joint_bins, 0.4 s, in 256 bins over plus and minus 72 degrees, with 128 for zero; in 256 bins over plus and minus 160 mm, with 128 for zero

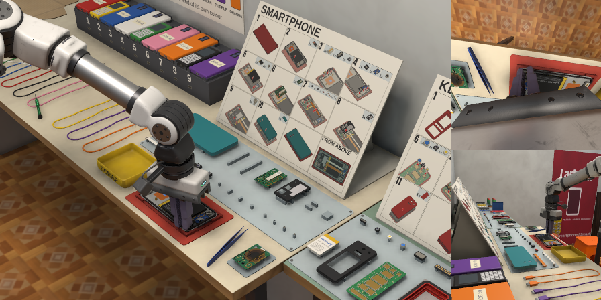R joints -36 108 109 121 84 64 -87, 626 -149 25, 0 -2 -100, -10 100 -2, 7. Torso joints 618. Camera -232 -897 949, 67 49 -56, 57 -82 -5

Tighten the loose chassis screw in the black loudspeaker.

131 131 131 127 127 124 59 20 128
